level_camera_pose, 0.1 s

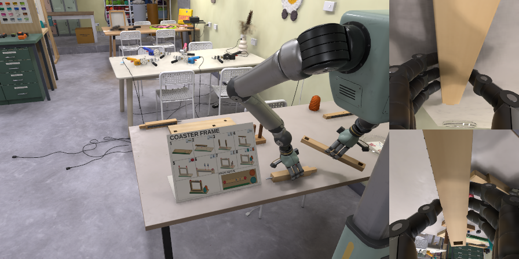R 680 721 1077, -28 90 33, -60 10 -79, 30, tips 0 -23 144, 23 25 146, 0 24 146, -23 24 146. L 492 826 1041, 40 91 11, -27 0 96, 35, tips 0 27 145, 23 -26 147, 0 -26 147, -23 -26 147. Base. Camera 1594, 0 49 87, 100 -1 0
R670680519472590533440510421030t500500500i500500500m500500500r500500500 L623706510540591511473500596035t500500500i500500500m500500500r500500500 B500500500

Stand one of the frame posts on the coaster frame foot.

R670680519472590533440511421015t500522492i500487496m500487496r500487496 L623706510540591511473500596033i500501500m500501500r500502500
